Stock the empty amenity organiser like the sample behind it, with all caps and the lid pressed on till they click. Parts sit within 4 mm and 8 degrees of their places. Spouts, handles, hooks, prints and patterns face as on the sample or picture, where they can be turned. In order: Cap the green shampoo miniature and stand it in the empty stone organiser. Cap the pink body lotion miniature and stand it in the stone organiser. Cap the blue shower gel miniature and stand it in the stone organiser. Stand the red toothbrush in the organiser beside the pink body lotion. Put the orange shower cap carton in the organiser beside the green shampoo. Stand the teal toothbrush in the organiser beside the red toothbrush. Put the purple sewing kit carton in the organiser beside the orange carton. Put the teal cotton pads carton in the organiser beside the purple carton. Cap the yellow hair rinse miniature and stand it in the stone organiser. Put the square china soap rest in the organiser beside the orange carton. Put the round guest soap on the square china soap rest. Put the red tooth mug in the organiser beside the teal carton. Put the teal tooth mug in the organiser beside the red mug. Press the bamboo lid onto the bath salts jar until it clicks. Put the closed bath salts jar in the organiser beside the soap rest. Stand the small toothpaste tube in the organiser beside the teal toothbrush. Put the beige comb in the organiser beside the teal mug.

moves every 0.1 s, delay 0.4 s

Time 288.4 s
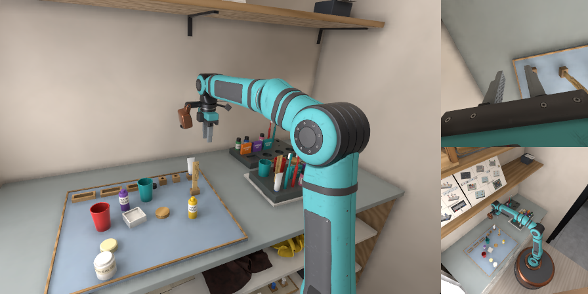C525 R489602480500600501543500410037

R444518455
R445519455
R447521457
R450524459
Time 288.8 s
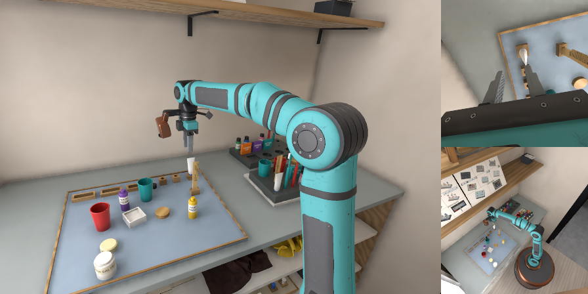C525 R468608463500600501543500410037

R458527465
R468530473
R480527482
R490521491
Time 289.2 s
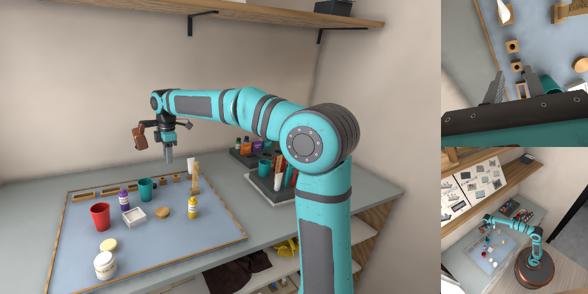C525 R450615449500600501543500410037

R497514496
hold
hold
R501499500500501500500
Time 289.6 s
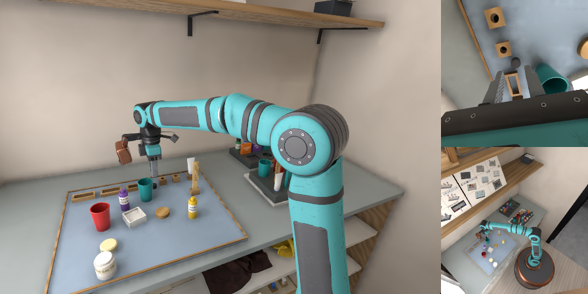C525 R441625442500600500543500410037

hold
hold
hold
hold
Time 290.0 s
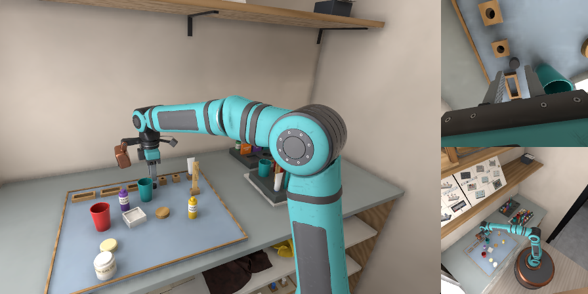C525 R441627441500600500543500410037

hold
R502499500
R503499500
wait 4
R501502500
